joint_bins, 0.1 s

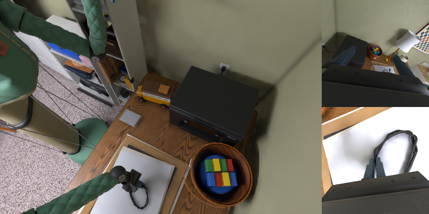R joints -18 67 -19 101 -160 49 88, 537 -693 47, 41 -33 -85, -70 -71 -6, 7. L joints 45 -11 -14 123 -143 98 11, 715 -96 781, 54 -78 -32, -74 -62 25, 110. Torso joints 946. Camera 668 -797 1121, 11 47 -88, 96 -29 -4

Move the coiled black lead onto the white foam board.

127 128 128 129 128 128 128 0 128 128 128 128 128 128 128 255 128
